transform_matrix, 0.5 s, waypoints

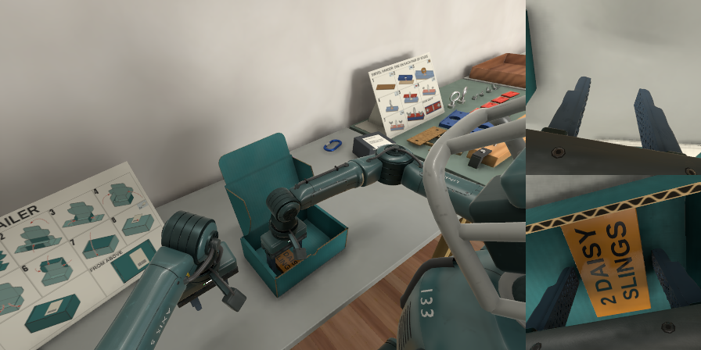R 444 47 18, 4 0 -100, 3 100 0, 73. L 396 268 151, 18 -1 -98, 5 100 0, 45. Base. Camera 81 313 633, 69 -43 -59, -59 -80 -10
right matrix: -0.999 0.028 0.045 0.444 0.028 1.000 -0.005 0.047 -0.045 -0.003 -0.999 0.018; gripper: 0.073
left matrix: -0.983 0.051 0.178 0.396 0.050 0.999 -0.006 0.268 -0.178 0.003 -0.984 0.151; gripper: 0.045
base: 0.000 0.000 0.000

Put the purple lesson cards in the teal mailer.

right matrix: -0.999 0.027 0.042 0.442 0.027 1.000 -0.003 0.047 -0.042 -0.002 -0.999 0.081
left matrix: -0.982 0.052 0.179 0.396 0.052 0.999 -0.007 0.268 -0.179 0.002 -0.984 0.151
